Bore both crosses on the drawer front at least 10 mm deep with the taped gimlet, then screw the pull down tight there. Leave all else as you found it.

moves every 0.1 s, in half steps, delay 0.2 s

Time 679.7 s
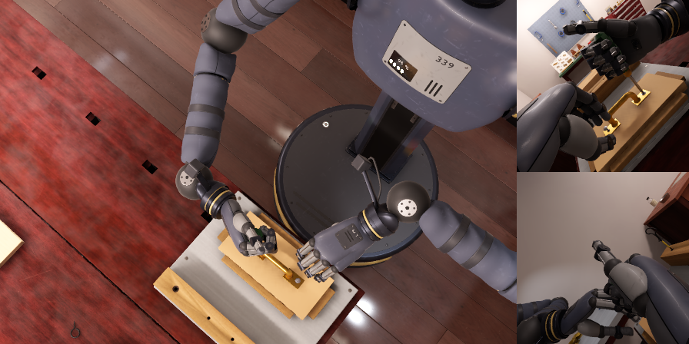C574 R519755300597484484481485403000t567595579i522543573m506538568r489536563l472538559e489761408 L531776295468593481580538547020t515471625i521436625m504436625r488435622l472433610e634742271

R476512472500594494500
R474512478500584494500e714522476
R480506486500558494500e652504474
R490496496e564500487
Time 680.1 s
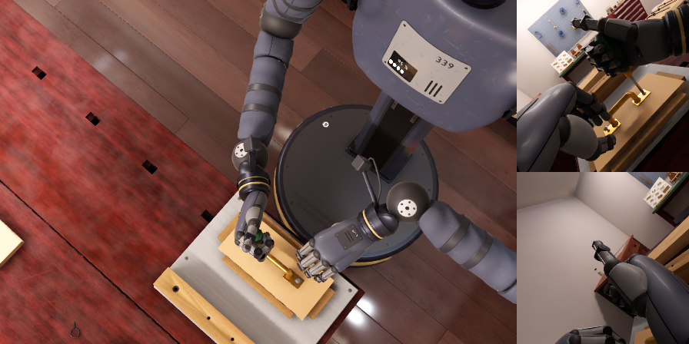C574 R515755291563483425423485438000t567595579i522543573m506538568r489536563l472538559e521771418 L531776295468593481580538547020t515471625i521436625m504436625r488435622l472433610e634742271

R500492506498484496500l500501498e452500514
R510492514496448496500m500502496r500502497e370492525
R516496518498428498500e336478514
R518500524500414500500e330462490
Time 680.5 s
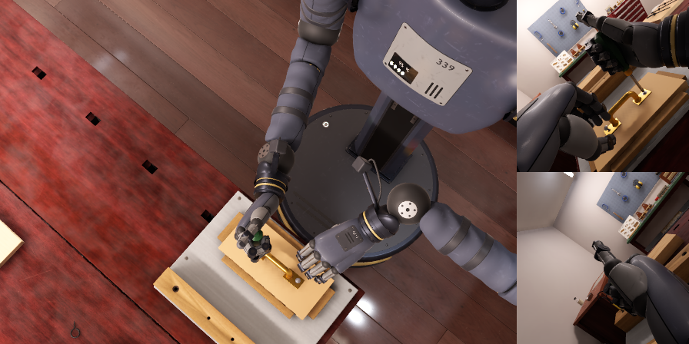C574 R513754289548482414412487453000t566595579i522543573m505539568r488536563l472538559e533772417 L531776295468593481580538547020t515471625i521436625m504436625r488435622l472433610e634742271

R518500530500402502500e342452460
R508500534500398502500
R500500536500398502500
R494500538500398502500
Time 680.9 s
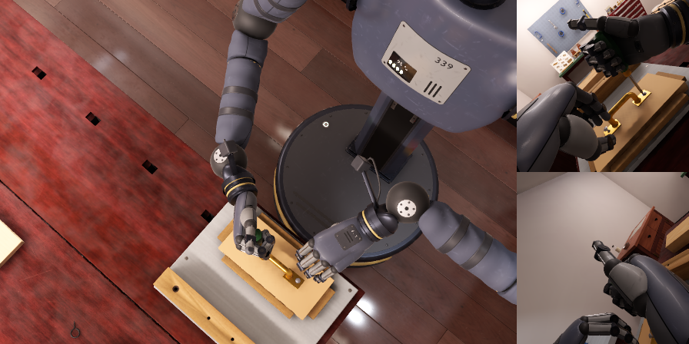C574 R518754296589481458455487412000t566595579i522543573m505538568r488536563l472538558e499765415 L530776295468593481580538547020t515471625i521436625m504436625r488435622l472433610e634742271

R490500536500398502500
R484500532498396502500
R480502526498406502500
R486504514498442502500
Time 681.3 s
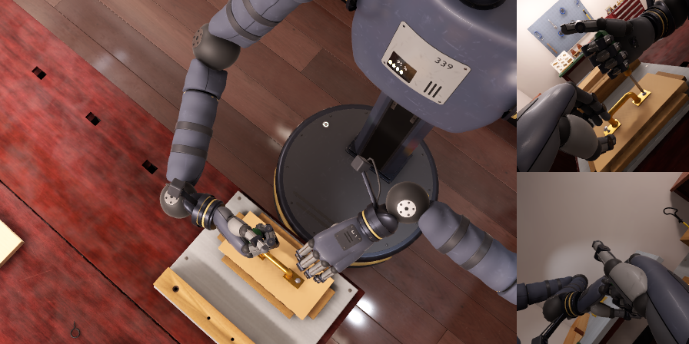C574 R517754307594481529527487405000t566595579i522543573m505538568r488536563l472538558e483755391 L530776295468593481580538547020t515471625i521436625m504436625r488435622l472433610e634742271

R496508506
hold
R500506500500498500500
hold
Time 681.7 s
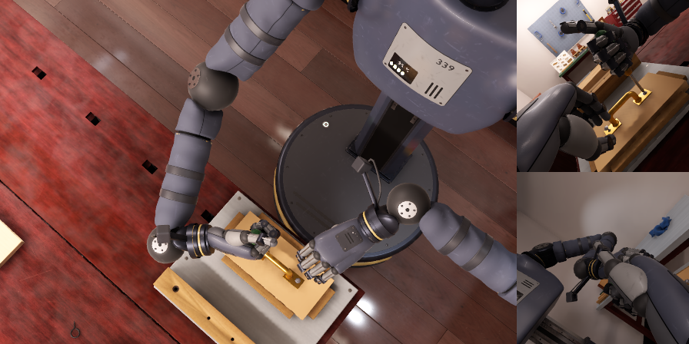C574 R514755312573482566565487425000t566595579i522543573m506539568r488536563l472538559e483748371 L531776295468593481580538547020t515471625i521436625m504436625r488435622l472433610e634742271

hold
R502510498500500500500
R502516496500506500500
R510516486500542500500e489524564
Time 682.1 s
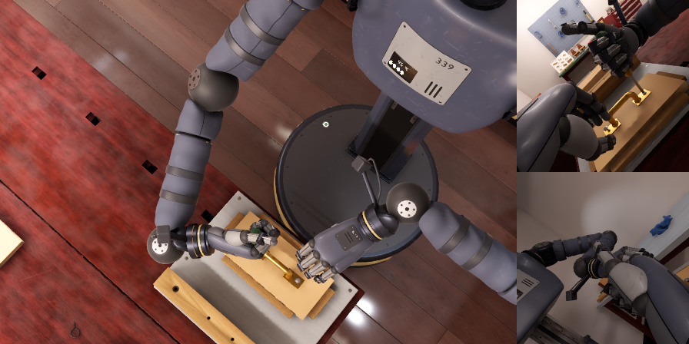C574 R513755312572482567566487426000t567594579i522543573m505539568r488536563l472538559e483748370 L531776295468593481580538547020t515471625i521436625m504436625r488435622l472433610e634742271

R518516474502580498500e491548632
R516516466502600496500
R510514462502604494500
R504514460502606494500
